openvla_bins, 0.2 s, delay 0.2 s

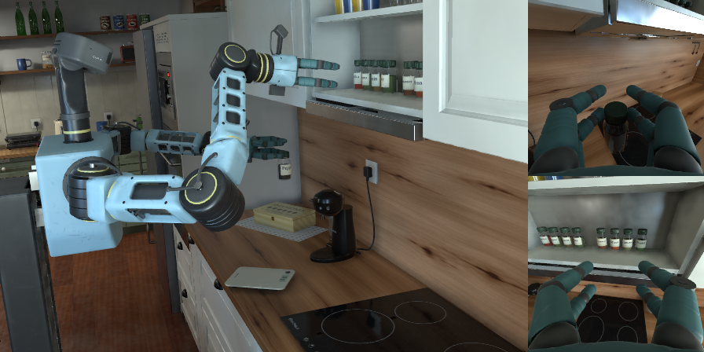R 127 -220 1286, 90 2 45, 44 18 -88, 59, tips 19 -38 131, 19 38 131, -19 37 131, -19 -37 131. L 51 -84 1793, 97 5 -23, -23 23 -95, 26, tips 19 21 131, 19 -21 131, -19 -23 131, -19 23 131. Camera 1687, -6 -97 -22

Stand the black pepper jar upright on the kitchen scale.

128 128 128 128 128 128 137 128 128 128 128 128 128 128 128 128 128 128 128 122 153 156 128 122 127 60 128 128 128 128 128 128 128 129 127 128 127 127
